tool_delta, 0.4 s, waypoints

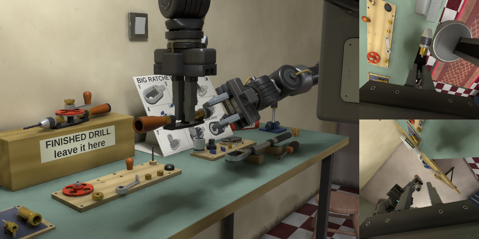R 75 154 797, -64 11 -76, 46 85 -26, 38. L 10 134 697, 1 100 -2, 79 -2 -61, 13. Camera 1033, 0 20 98, 100 0 0

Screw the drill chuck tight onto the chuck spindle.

R564506497449527490500 L488491522501500436493
